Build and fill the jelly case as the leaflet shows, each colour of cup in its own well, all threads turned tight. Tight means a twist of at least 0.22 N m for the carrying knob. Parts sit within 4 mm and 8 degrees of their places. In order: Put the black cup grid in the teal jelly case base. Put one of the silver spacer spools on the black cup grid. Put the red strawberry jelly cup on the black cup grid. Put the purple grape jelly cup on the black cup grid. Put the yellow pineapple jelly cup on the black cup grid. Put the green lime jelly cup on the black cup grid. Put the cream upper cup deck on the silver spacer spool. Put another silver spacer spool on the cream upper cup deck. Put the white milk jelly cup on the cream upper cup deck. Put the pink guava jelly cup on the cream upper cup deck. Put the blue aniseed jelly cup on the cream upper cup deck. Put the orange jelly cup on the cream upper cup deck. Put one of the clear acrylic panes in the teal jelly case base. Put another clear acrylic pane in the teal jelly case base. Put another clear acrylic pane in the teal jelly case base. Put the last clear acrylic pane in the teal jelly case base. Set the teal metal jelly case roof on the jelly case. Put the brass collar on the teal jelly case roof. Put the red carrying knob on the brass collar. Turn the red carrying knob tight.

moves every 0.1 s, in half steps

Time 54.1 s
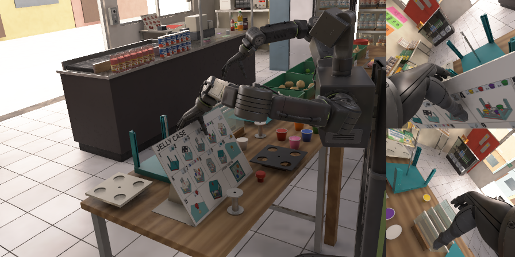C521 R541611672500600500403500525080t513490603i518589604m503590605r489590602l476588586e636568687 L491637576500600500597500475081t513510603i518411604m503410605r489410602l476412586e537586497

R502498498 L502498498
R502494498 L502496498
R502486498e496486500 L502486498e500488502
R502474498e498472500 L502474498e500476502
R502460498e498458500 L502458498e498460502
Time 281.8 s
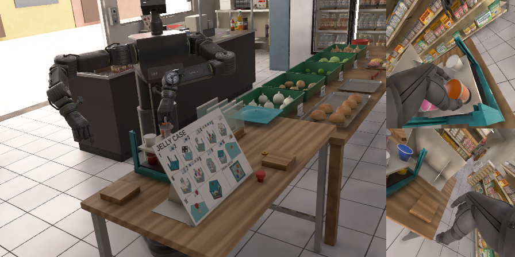C521 R389636574501600500575500434047t513498604i513580605m505536562r492534555l482533550e355581659 L458649634500600500528500596030t513490604i513432605m505462553r491464547l482465543e533598692

L506518504
L504516504
L502512502
hold
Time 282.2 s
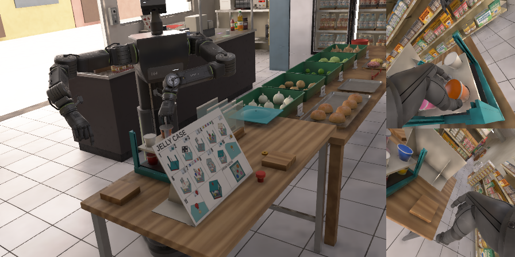C521 R389636574501600500575500434047t513498604i513580605m505536562r492534555l482533550e355581659 L459652634500600500528500596030t513490604i513432605m505462553r491464547l482465543e533600692

hold
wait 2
Rm500500501
Rt500498500i501503500m499501510r500499504l500500501
Rt500495500i503506500m499508527r499499520l501498512
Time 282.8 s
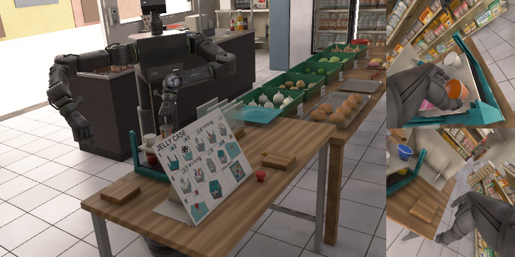C521 R389636574501600500575500434049t512497604i513582605m505536569r492533558l482532551e355581659 L459652634500600500528500596030t513490604i513432605m505462553r491464547l482465543e533600692

Rt500492499i505508499m498532539r497522542l499508532
Rt500493499i504506499m499550531r497546542l495536539
Rm499538515r499554524l493553523
Rm500522502r500531505
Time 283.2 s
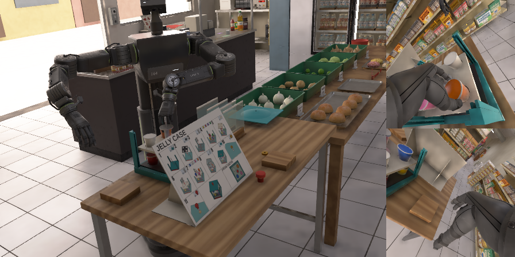C521 R389636574501600500575500434080t512489603i518589604m503582606r489580604l477573592e355581659 L459652634500600500528500596030t513490604i513432605m505462553r491464547l482465543e533600692

Rm500510499r501516498l499523494
Rr500507498l500509496
Rl500505497
R513498515t500510501i500495501m500493500r500494500l500493503 Lt500495500i500505500
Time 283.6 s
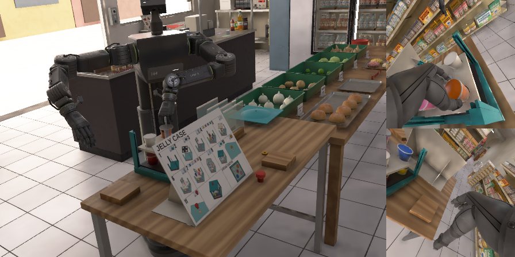C521 R389636574501600500575500434080t512490603i518589604m503589605r490589602l476587586e355581659 L459652634500600500528500596030t513490604i513432605m505462553r491464547l482465543e533600692

R533498533500498500500t500516501i500489501m500487500r500488500 Lt499500500i500501500
R556496557502496500500t500515501i500487501m500487501r500488500 L502496504t500501500i500499500
R577496577504494498500t500512500i500489500m500488500r500489500l501493503 L502494504t500501500i500498500
R590496590504494498500t500513500i500489500m500488500r500488500l501489502 L502488504t500502500i500498500
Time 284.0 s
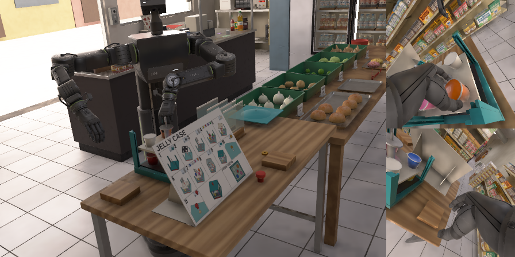C521 R399636583501600501577500436053t513508605i518574606m503573605r490574602l477577591e351581663 L459652634500600500528500596033t513492604i513430605m505462553r491464547l482465543e533600692

R598496596504492498500t500513500i500489500m500488500r500488500l500485501e481490521 L500476502t500503500i500498500
R600496598504492498500t500512500i500489500m500488500r500488500l500488500 L502456502t500507500i500492500m500501503r500501503l500500502
R600498598506492498500t500509500i500488500m500489500r500489500l500490500 L506436502i500494500m500501506l500501503
R600498598506494496500t500503500i500494500m500495500r500495500 L524428501t500504500m500501506r500502506l500502505
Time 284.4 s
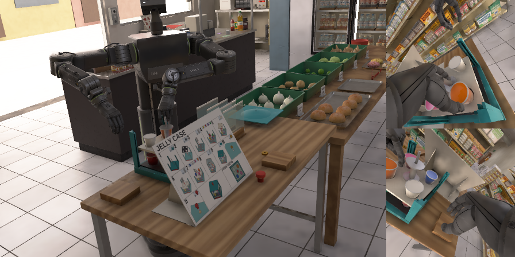C521 R416636599502600504579501439025t512521605i517559606m503558605r490559602l477560592e348579666 L459644634500600500528500596042t512498604i513423605m505463557r491465550l482466545e533597692

R600498598506494496500t500503500i500495500m500496500r500496500 L548432502500498500500m500500505r500500503
R602498599506492496500t500504499i500497499m500498499 L580452502500494500500m500500504r500500503l500500502e555470526
R604498599506492498500t500501500i500498500m500499500 L608472501500492500500r500500502l501500501e572476541
R604498599506492498500i500499500 L628488500500492500500l501500501
